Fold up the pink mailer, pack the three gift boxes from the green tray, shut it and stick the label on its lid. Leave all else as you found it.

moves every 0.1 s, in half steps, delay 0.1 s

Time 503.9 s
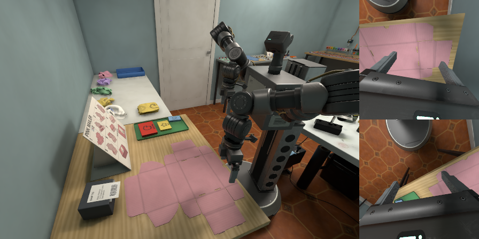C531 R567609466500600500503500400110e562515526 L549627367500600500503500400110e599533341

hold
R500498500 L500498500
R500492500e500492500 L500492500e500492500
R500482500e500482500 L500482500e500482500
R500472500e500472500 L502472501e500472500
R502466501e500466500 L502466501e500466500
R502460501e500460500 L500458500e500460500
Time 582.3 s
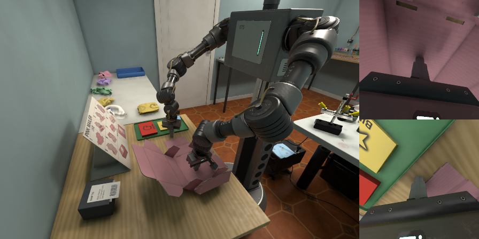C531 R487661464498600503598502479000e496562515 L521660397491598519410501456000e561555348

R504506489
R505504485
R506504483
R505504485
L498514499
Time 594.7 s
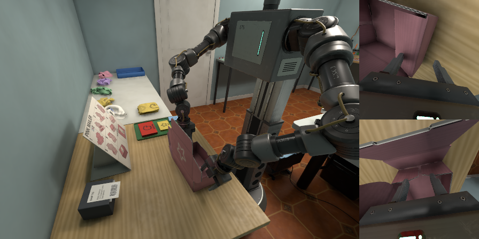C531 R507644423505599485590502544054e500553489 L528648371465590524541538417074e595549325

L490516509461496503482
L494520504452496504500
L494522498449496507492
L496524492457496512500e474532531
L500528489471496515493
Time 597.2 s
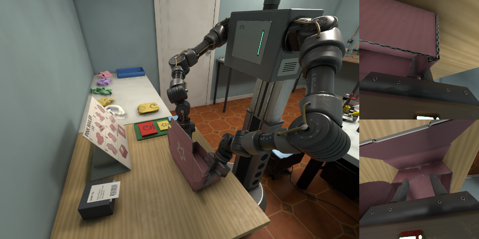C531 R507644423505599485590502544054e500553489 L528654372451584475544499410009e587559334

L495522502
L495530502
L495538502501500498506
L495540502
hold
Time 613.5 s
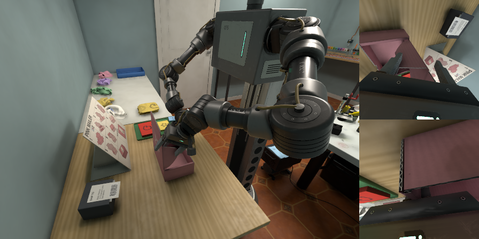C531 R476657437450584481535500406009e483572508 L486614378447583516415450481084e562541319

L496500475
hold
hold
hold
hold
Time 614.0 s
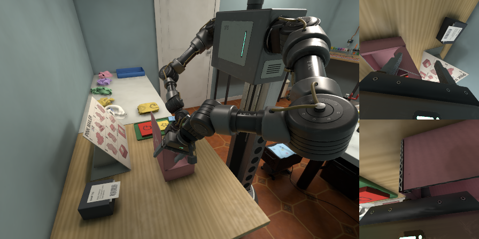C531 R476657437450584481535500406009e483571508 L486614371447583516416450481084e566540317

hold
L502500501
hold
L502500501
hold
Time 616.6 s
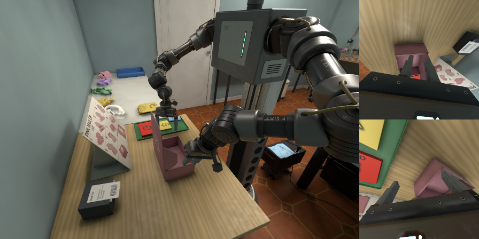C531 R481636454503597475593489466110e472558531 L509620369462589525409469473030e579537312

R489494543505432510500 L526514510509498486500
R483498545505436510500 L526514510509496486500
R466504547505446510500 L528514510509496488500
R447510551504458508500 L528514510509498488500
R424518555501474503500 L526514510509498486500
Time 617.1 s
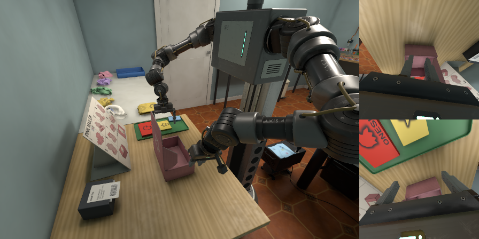C531 R476636466506598482597498524110e469550536 L516624371472591531407482469030e579537312

R407526557502486501500 L526514510507498486500
R395530559499494502500 L526514512507498486500
R395530559499496502500 L524514509509498486500
R414524549 L521510508508498490500
R436518536 L517508506505498493500
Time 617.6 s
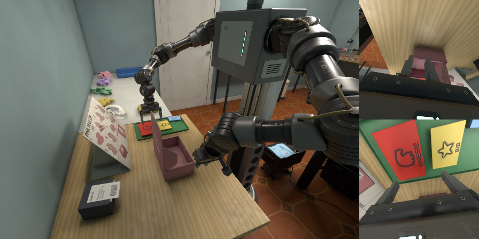C531 R452642481507598484593499537110e469547542 L523627374482591538406496466030e580539313

R466510517
L504502501501500498500
R500500500 L500500500
hold
hold
hold
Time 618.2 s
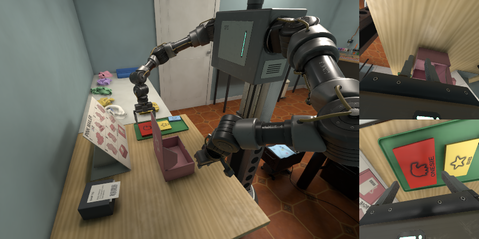C531 R444645485507598484593500538110e468547541 L525628375485591539406500465030e580539313

R502500501
R504498501
hold
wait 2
R500522500e500506489
R501546498
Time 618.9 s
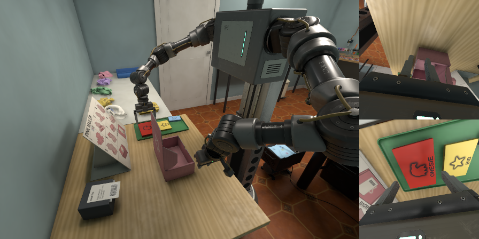C531 R444645486507598484593500538110e468547542 L525628375485591539406500465030e580539313

R499558497
R498556499
R500546500
R502532501
R502516501
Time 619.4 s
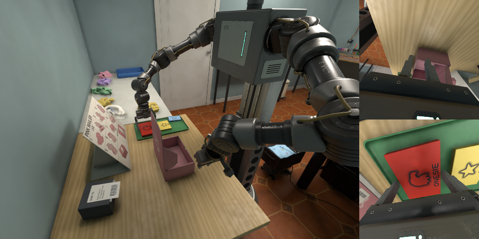C531 R444658485507598484593500538110e470553536 L525628375485591539406500465030e580539313

hold
hold
R500500500500498500497
hold
R500500500500500500500
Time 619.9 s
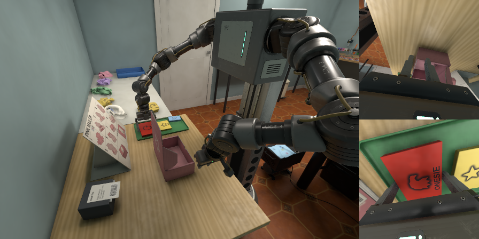C531 R444660485507598484592500538107e471555535 L525628375485591539406500465030e580539313

R500498500500500500497
hold
R500500500500500500497
R500500500
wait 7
R500480500
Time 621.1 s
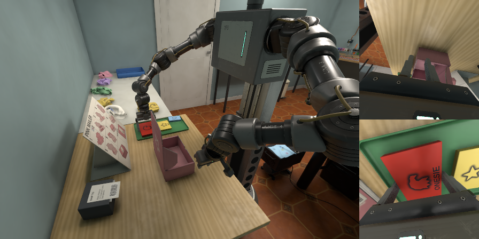C531 R444660485507598484592500538104e471555534 L525628375485591539406500465030e580539313

R507460498
R532444488500502500500
R568440476
R591440467500502500500
R602446461500502500500e498490516
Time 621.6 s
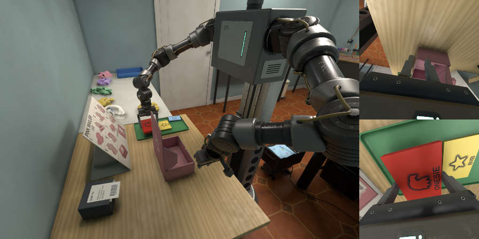C531 R451650483507598484593500538104e470550541 L525628375485591539406500465030e580539313

R601454450500502500500
R592462440501502498500
R580472423499502497500
R568484408
R556492393
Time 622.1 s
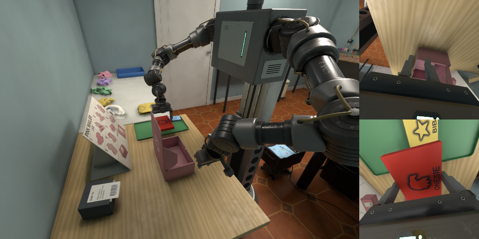C531 R475638469506598484593500535104e469551538 L525628375485591539406500465030e580540313

R547498383
R542500379e510508374
R542502379
R540502380
R541502383500500500500
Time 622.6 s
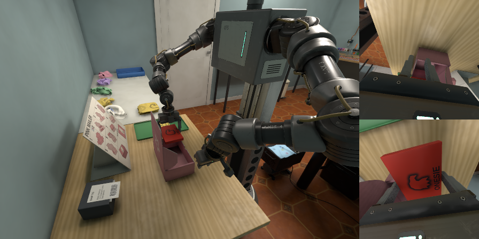C531 R488638439507598484593500535104e471554507 L525628374485591539406500465030e580539313

R533500404
R524500430
R513500464
hold
hold
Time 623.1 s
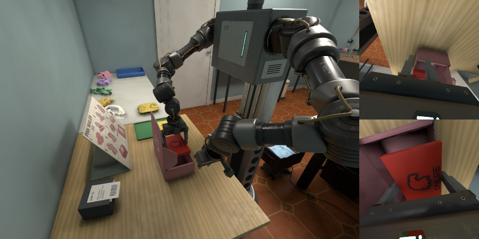C531 R496638416507599484593499536104e479555485 L525628374485591540406500465030e580540313

hold
hold
hold
R489504490
R477516481500502500500
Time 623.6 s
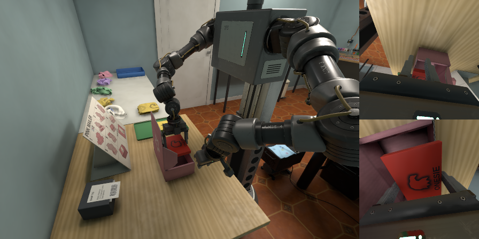C531 R496638417507598484593500535104e479555485 L525628374485591539406500465030e580540313

R477542481
R485566484
R490580492
R497580497
R499558502
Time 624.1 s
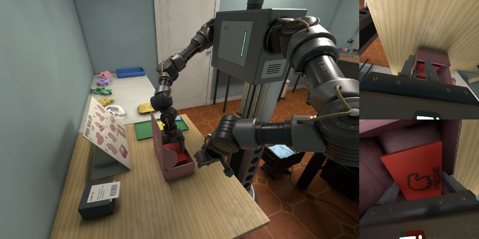C531 R491651412507598484594499535104e485559480 L525628374485591539406500465030e580540313

R502534501
R500514500
R500504500
hold
hold
R500500500500500500506
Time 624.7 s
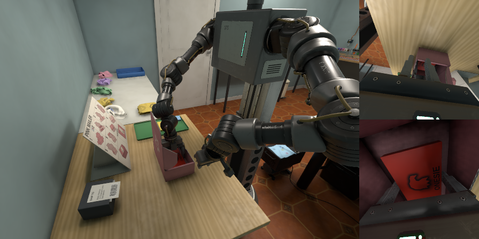C531 R491660413506598484594500535104e489563478 L525628374485591539406500465030e580540313

hold
hold
hold
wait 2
R499486502
R500466500e480480508
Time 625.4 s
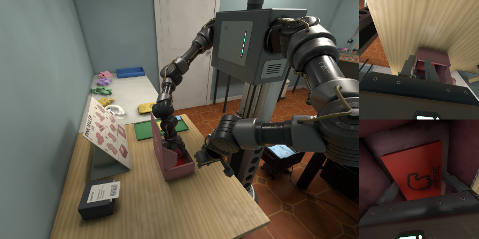C531 R491660413507598484594499535110e489563478 L525628375485591539406500465030e580540313

R499440502
R500416504
R501408526
R503418561
R497442595500500500497
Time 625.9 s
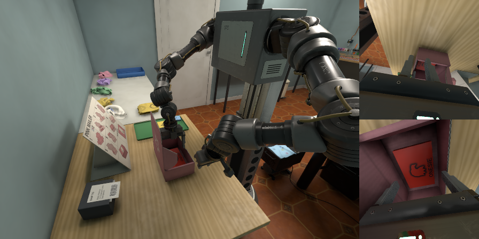C531 R491641416506598484594500535110e481556483 L525628374485591540406500465030e580540313

R483468617e453488611
R468488627501500498497
R463498629
R461502630501500498497
R461504629
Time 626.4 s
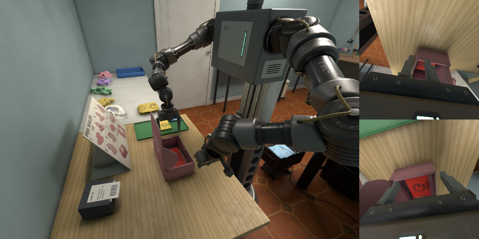C531 R485635447506598483594500535101e470553513 L525628375485591540406500465030e580540313

R464510627500500500497
R466520626
R466528626e519488616
R469536625501502498500e526488610
R475536608e528492591
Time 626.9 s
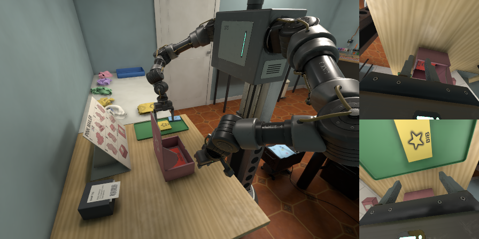C531 R475639480506598483594500534098e471551546 L525628375485591539406500465030e580540313

R479530586500502500500e526494569
R487518553499500502497
hold
R500502504
hold
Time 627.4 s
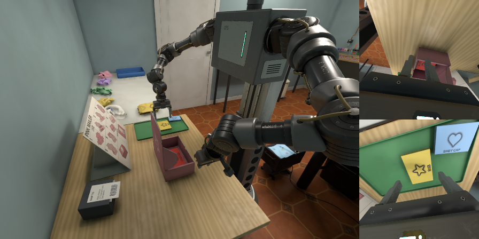C531 R472645496506598483594500534095e476549562 L525628375485591539406500465030e580540313

hold
hold
hold
R503522499
R503544497
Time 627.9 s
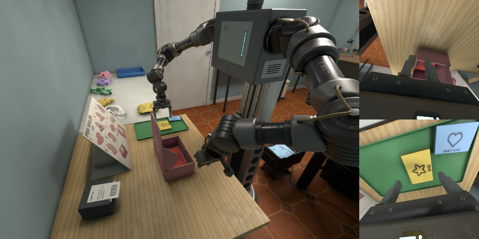C531 R472645496506598483594500534095e476549562 L525628375485591539406500465030e580540313

R503558497
R501556498
R503546499
R502532501
R500514500
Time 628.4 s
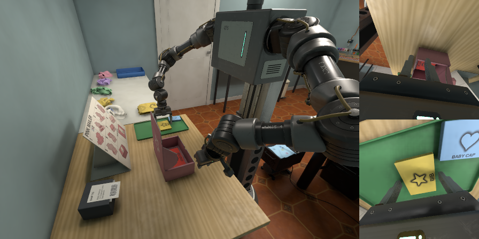C531 R472658495506598483594500534095e479556558 L525628375485591539406500465030e580540313

hold
R500500500
R500500500500500500497
hold
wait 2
R500500500500500500497
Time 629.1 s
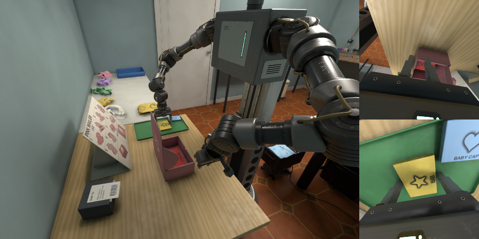C531 R472660495506598483594500534092e479557558 L525628375485591539406500465030e580540313

hold
R500500500500500500497
hold
R500500500500500500497
hold
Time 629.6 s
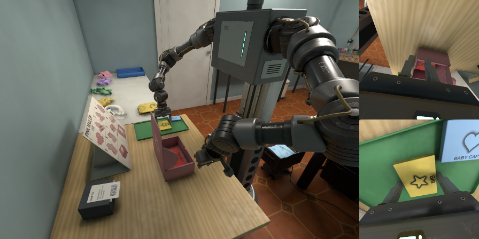C531 R472660495506598483594500534086e479558558 L525628375485591539406500465030e580540313

R500498500500500500497
hold
R500500500500500500497
hold
hold
hold
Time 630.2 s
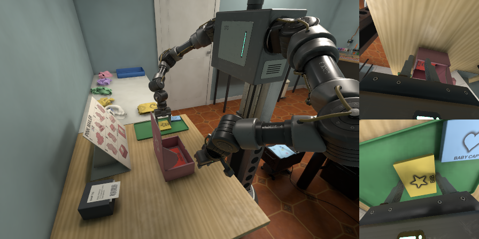C531 R472659495506598483594500534079e479557558 L525628375485591539406500465030e580540313

hold
hold
R500500500
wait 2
R500480500
R502460494
R507442464
R515434431
R520434405e463484427
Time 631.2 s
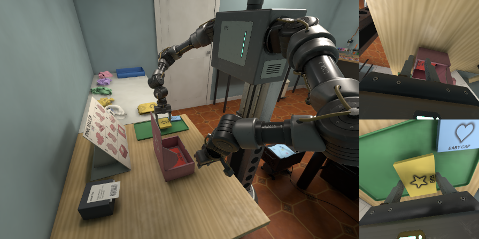C531 R473651491506598483594500534079e478555558 L525628375485591539406500465030e580540313

R523440391
R526452384
R531466381
R536480379500498500500
R538490378
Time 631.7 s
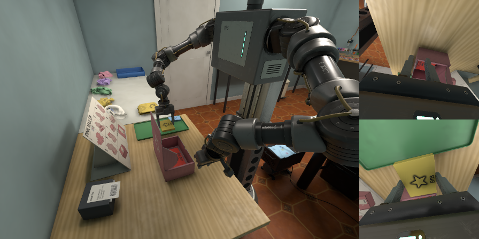C531 R480638462506598483594500534079e470553535 L525628375485591539406500465030e580540313

R541498377
R539500376
R539502376e525500373
R539502382500500500500
R533500404
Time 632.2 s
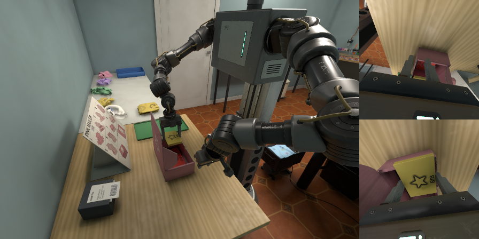C531 R491638429506598484594500535079e473556501 L525628374485591539406500465030e580539313

R523500432
R511500464
hold
hold
hold
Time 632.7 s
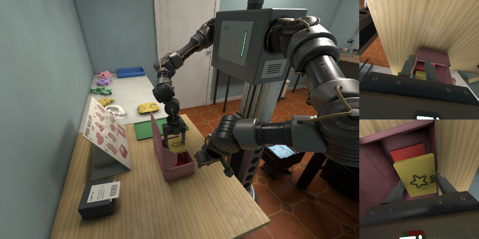C531 R495638416506598484594500535079e479555485 L525628374485591539406500465030e580539313

hold
hold
R493504491
R483514483
R482534480
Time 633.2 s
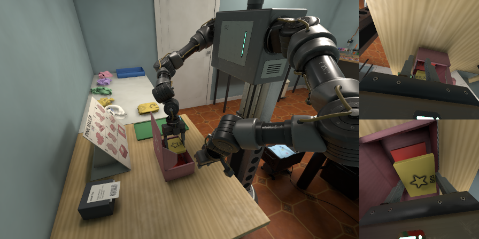C531 R494639415506598483594500535079e479555485 L525628375485591539406500465030e580539313

R485554484
R491564490
R497562497
R502546501
R501526503
